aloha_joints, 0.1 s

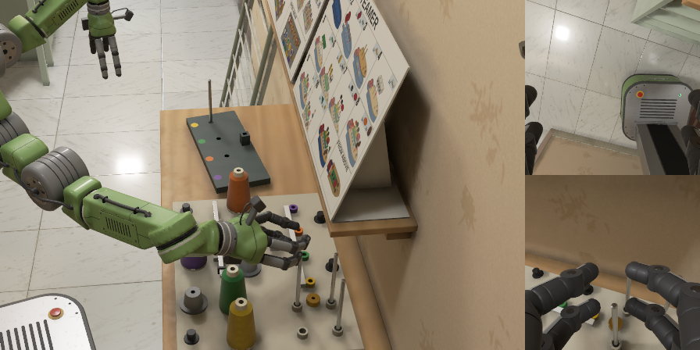R joints 59 15 59 27 85 -86 47, 577 -626 203, 91 8 -41, 9 -100 -1, 23, tips 18 -19 147, 18 19 147, -18 19 146, -18 -20 146. L joints 18 -33 96 54 71 -160 143, 427 307 128, 0 0 -100, 0 -100 0, 126, tips 18 74 147, 18 -74 147, -18 -74 147, -18 74 147. Torso joints 730. Base. Camera 123 -1537 1144, 31 73 -61, 92 -38 1
[0.313, -0.577, 1.682, 0.940, 1.239, -2.799, 2.496, 1.00, 0.018, 0.074, 0.147, 0.018, -0.074, 0.147, -0.018, -0.074, 0.147, -0.018, 0.074, 0.147, 1.033, 0.265, 1.034, 0.466, 1.481, -1.493, 0.816, 0.18, 0.018, -0.019, 0.147, 0.018, 0.019, 0.147, -0.018, 0.019, 0.146, -0.018, -0.020, 0.146, 0.730, 0.000, 0.000, 0.000]

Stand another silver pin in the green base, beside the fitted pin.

[0.313, -0.577, 1.682, 0.941, 1.239, -2.800, 2.495, 1.00, 0.018, 0.074, 0.147, 0.018, -0.074, 0.147, -0.018, -0.074, 0.147, -0.018, 0.074, 0.147, 1.030, 0.274, 1.004, 0.461, 1.474, -1.465, 0.788, 0.18, 0.018, -0.019, 0.147, 0.018, 0.019, 0.147, -0.018, 0.019, 0.147, -0.018, -0.019, 0.147, 0.730, 0.000, 0.000, 0.000]
